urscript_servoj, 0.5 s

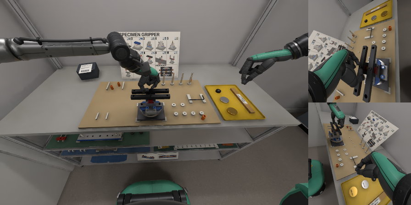R joints 126 79 -113 81 133 -79 -39, 475 -398 204, -24 25 -94, 72 70 0, 0, tips 10 45 125, 21 48 124, 6 44 70, -10 41 62, -21 39 56. L joints 113 35 -103 104 90 -51 18, 498 -4 148, -3 5 -100, -60 79 6, 4, tips 18 -33 106, 18 -61 107, 6 -43 73, -10 -40 64, -21 -39 58. Torso joints 229. Base. Head -3 40. Camera 146 -5 458, 67 -4 -74, -5 -100 1
servoj([2.1949, 1.3812, -1.9752, 1.4089, 2.3194, -1.3811, -0.6800]) # right
rq_move(255) # right
set_thumb([0.010, 0.045, 0.125]) # right
set_index([0.021, 0.048, 0.124]) # right
set_middle([0.006, 0.044, 0.070]) # right
set_ring([-0.010, 0.041, 0.062]) # right
set_little([-0.021, 0.039, 0.056]) # right
servoj([1.9678, 0.6175, -1.7925, 1.8209, 1.5710, -0.8910, 0.3215]) # left
rq_move(244) # left
set_thumb([0.018, -0.033, 0.106]) # left
set_index([0.018, -0.061, 0.107]) # left
set_middle([0.006, -0.043, 0.073]) # left
set_ring([-0.010, -0.040, 0.064]) # left
set_little([-0.021, -0.039, 0.058]) # left
set_torso([0.229])
set_base([0.000, 0.000, 0.0000])
set_head([-0.0517, 0.6956])

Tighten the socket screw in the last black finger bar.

servoj([2.2014, 1.3830, -1.9718, 1.4102, 2.3172, -1.3862, -0.6758]) # right
rq_move(254) # right
set_thumb([0.012, 0.045, 0.125]) # right
set_index([0.020, 0.049, 0.124]) # right
set_middle([0.006, 0.044, 0.071]) # right
servoj([2.1044, 0.4172, -1.8869, 1.8889, 1.2572, -1.2953, 1.5793]) # left
set_index([0.018, -0.061, 0.108]) # left
set_ring([-0.010, -0.040, 0.065]) # left
set_torso([0.226])
set_base([0.000, 0.000, 0.0001])
